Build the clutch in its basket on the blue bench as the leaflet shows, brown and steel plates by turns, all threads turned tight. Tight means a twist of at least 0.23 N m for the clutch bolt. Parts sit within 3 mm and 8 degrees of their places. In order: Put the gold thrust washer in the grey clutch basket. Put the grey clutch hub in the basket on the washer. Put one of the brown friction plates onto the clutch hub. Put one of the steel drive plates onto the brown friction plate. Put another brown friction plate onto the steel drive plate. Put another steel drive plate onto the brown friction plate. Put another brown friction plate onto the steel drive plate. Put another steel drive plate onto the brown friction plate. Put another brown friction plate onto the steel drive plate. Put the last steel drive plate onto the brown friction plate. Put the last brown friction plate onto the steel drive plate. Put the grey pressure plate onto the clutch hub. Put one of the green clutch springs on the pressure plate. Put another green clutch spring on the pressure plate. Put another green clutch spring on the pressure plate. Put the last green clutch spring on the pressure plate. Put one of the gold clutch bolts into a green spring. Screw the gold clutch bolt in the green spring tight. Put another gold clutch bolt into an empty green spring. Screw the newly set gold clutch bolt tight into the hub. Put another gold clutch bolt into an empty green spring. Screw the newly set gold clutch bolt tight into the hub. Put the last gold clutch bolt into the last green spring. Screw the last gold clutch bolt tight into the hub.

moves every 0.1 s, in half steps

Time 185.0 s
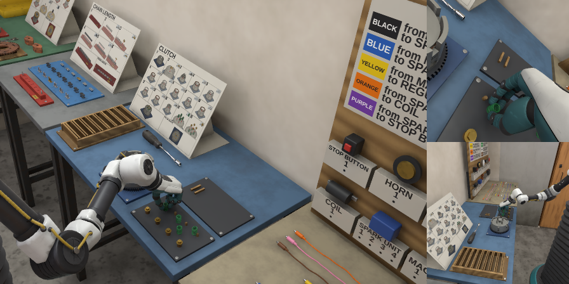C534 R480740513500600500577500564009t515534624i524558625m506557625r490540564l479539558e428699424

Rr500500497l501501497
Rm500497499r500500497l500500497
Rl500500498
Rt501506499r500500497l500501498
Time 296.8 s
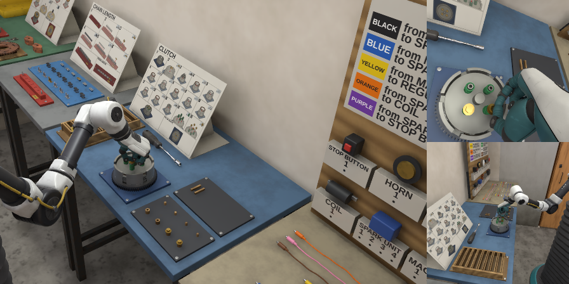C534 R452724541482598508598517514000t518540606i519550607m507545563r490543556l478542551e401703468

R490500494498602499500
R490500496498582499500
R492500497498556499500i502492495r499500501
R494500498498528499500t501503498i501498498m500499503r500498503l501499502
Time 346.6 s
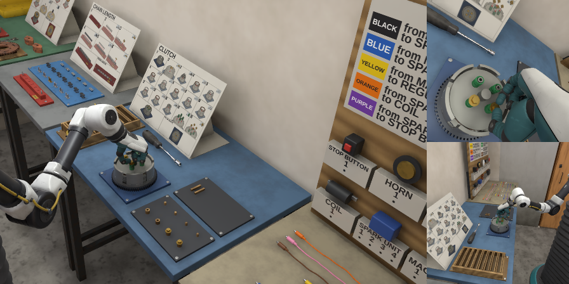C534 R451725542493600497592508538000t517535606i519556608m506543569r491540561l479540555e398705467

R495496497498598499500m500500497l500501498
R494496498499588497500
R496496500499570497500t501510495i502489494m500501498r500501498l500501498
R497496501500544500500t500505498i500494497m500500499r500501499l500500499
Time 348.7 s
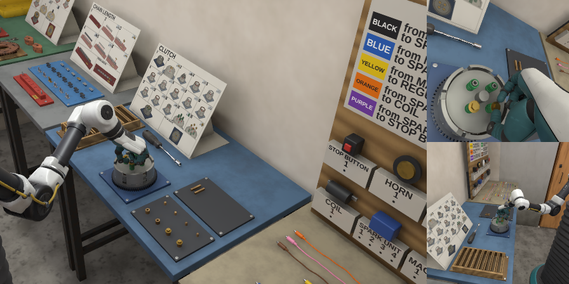C534 R451726542493600497595508531006t518532606i518562608m506543574r490540566l478539560e396703470

R501496503503384499500
R499496502502384501500
R498496503502386501500
R496496502502386501500t500505500i501494499
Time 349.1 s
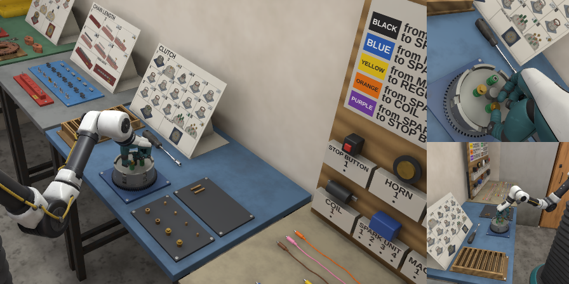C534 R451726542497600493541508591006t518532606i518561608m506543574r490540566l478539560e409705458

R496496502502386501500
R496494502502392501500i501495500
R494496501502408501500t500500499i501497498
R496496500501438503500t500504497i501493495m500500498r500500498l501500498
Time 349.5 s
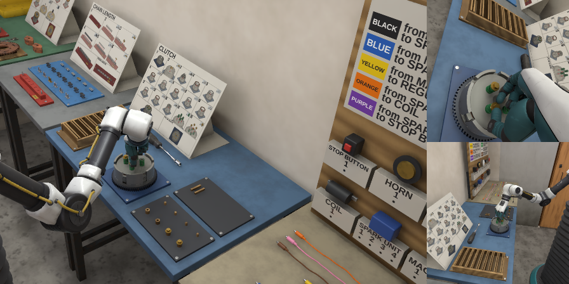C534 R451726543503600493470507595002t518534606i519559609m506543574r490540566l478539560e423698456

R498496499501482503500t501508495i502490493m500500497r500500497
R499496497502530501500t500507496i501493496m500500497r500500497l501500497
R499496497500568500500t500509496i501492496m500500497r500500497
R499496497500590500500t500510496i501491496m500500497r500500497l501500497
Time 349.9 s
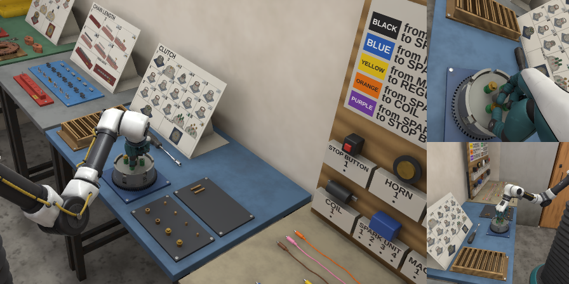C534 R451726543500600493497507600000t518535606i519556607m506544570r490540562l479539557e422700455

R499496497500596500500t501510495i502490495m500500497r500500497
R498498496500598500500t501511495m500500497r500500497l500500498
R498498496498598499500t501511494m500500497r500501497l500500498
R498498496498598499500
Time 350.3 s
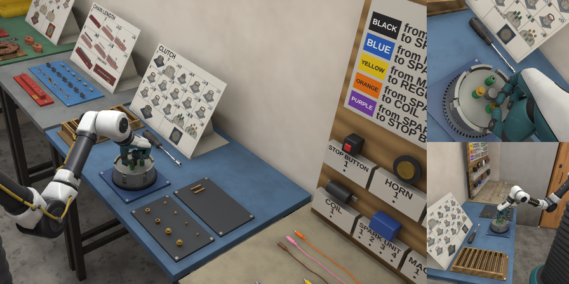C534 R451725542495600495563507577000t518536606i519556608m506544566r490540559l479539554e408705458

R498498496498596499500m500500497r500501498l500501498
R495498497498586499500
R497498498498568499500
R497498498498544499500t501506497i501494497
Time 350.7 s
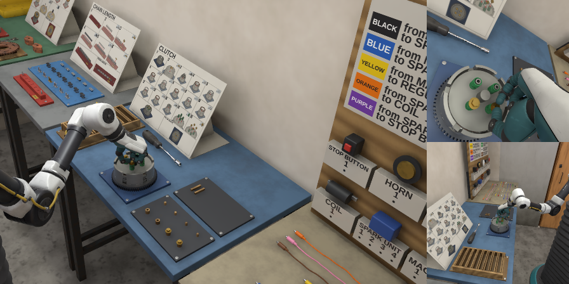C534 R451725542493600499595507532000t518536606i519556608m506544564r490541557l479540552e397705467

Rt501500500i500499500m500500501r500500501l500499501
R497496498497504501500t500498500i500502500
Rt500496500i500504500
hold
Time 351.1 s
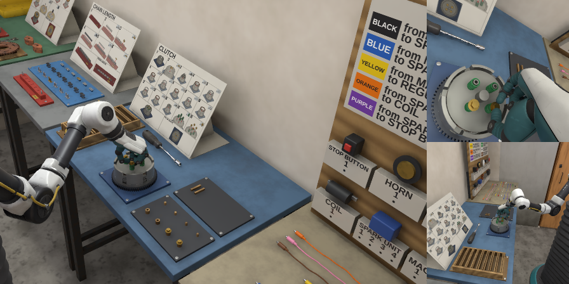C534 R451726542493600498596508528004t518533606i519559608m506544565r490541558l478539553e396704469

R497496501t500498500i500504500m500500504r500500502l501500502
Ri499502500m500500506r500500504l501499502
Rm500500506l500500504
Rm500500505
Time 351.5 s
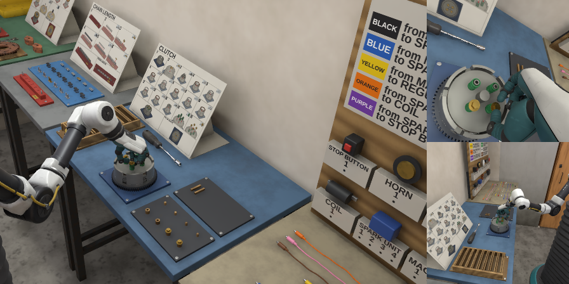C534 R451725542493600498596508528006t518532606i518562608m506543571r490541562l479539556e396704469

Rm500500502r500500502l500500503
Rm500500502
Rm500500502r500500502l501500502
Rr500500502
R498498499501486498500
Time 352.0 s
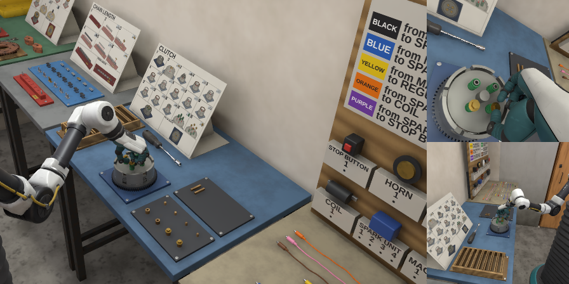C534 R451725542493600498595507529006t518532606i518562608m507543574r491541565l479539559e396704469

R498498499501460498500r500500502
R498498499500434500500
R500496500500418500500
R499496502502412501500t500505500i501495500
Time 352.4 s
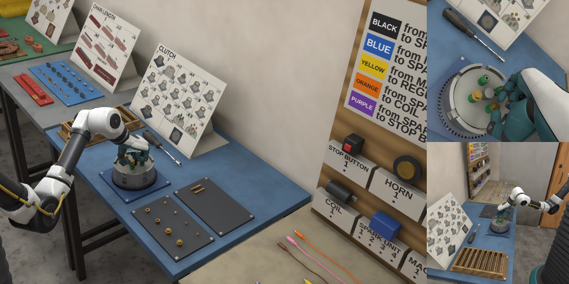C534 R451726542495600495570507571006t518532606i518562608m507543574r491541566l479539560e402706462

R496496502502410501500
R496496502502416501500i500495500
R496496502502426501500t499498500i500495500
R497498501502452501500i500499500
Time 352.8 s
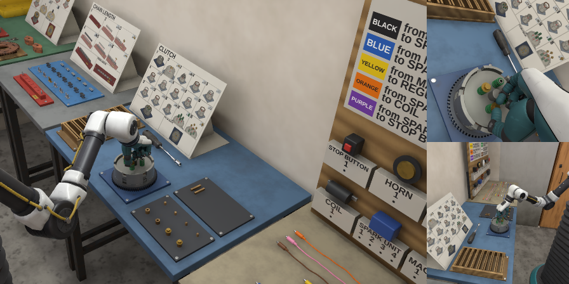C534 R451725543499600493521507597000t518534607i518556609m507543574r491541566l479539560e414704456

R498498499500488500500t500502498i501497497m500500499r500500499l500500499
R497498498500530500500i501497497m500500497r499500497l500500498
R497496498500568500500t501505498i501495498l500500497
R498496496500590500500t501505498i501495498m500500497r500500497
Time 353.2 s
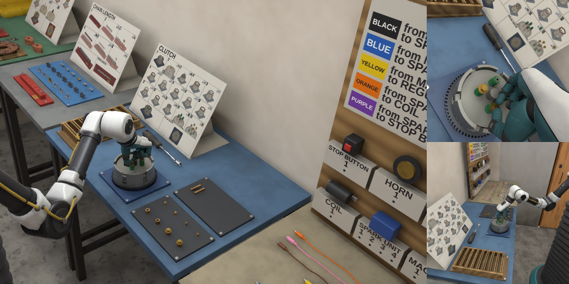C534 R451726542496600494548507587000t517535606i519556608m507543571r490540564l479539557e411705457

R496496495500598500500t501506497i501494497m500500497r500500497l500500497
R496498495500598500500t501507497i501493497m500500497r500500497
R495498497500596500500t501508497i501492496m500500497r500500497l501501498
R495498497498598499500t501508496i501491495m500500497r500501498
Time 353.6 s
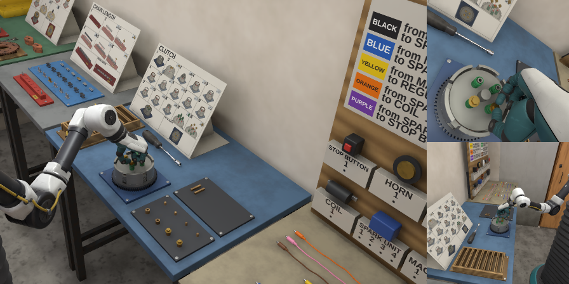C534 R451725542493600498593507536000t517535606i519556608m507543568r490540560l479540554e398705466

R495498497498600499500t501509496r500501498l500501498
R494498498498588499500t502510495i502490494m500501498r500501498
R494498498498568499500m500501498
R497498498500544500500t502506497i501495497m500500499
